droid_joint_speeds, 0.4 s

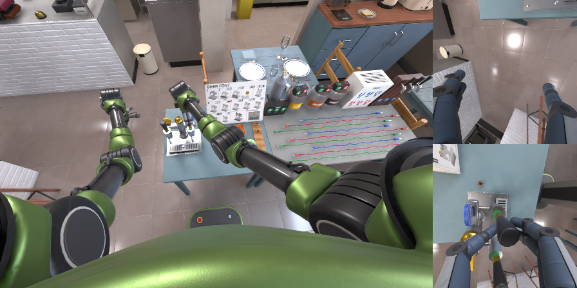R joints -30 45 45 -10 -65 -158, 647 101 1059, -23 -5 -97, -96 -18 24, 20, tips 0 -20 144, 12 17 146, -12 17 146. L joints 18 36 57 -13 -103 -16, 689 443 1044, 45 16 -88, -89 4 -45, 126, tips 0 75 145, 12 -74 147, -12 -74 147. Torso joints 831. Base. Head -6 63. Camera 99 -4 1816, 45 -5 -89, -10 -99 0

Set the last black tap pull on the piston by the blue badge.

[0.00, 0.02, -0.14, -0.01, 0.11, 0.02, 0.95, 0.000, 0.000, 0.000, 0.000, 0.000, 0.000, 0.000, 0.000, 0.000, 0.00, 0.00, 0.00, 0.00, 0.00, 0.00, 0.00, 0.000, 0.000, 0.000, 0.000, 0.000, 0.000, 0.000, 0.000, 0.000, 0.000, 0.000, 0.000, 0.000, 0.00, 0.00]
